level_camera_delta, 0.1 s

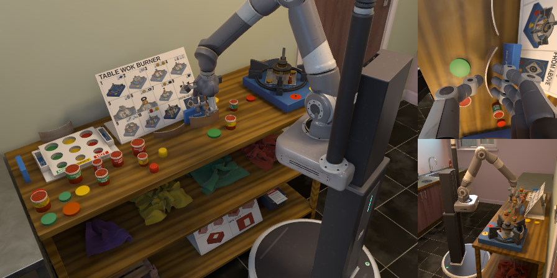R -47 923 1435, -6 99 11, -45 -12 89, 17, tips 0 -21 176, 30 19 178, 0 19 178, -30 19 178. Base. Camera 1010, -2 60 80, 100 4 0

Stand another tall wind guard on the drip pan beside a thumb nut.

R500517500501500499501t500500500i500500500m500500500r500500500 B500500500
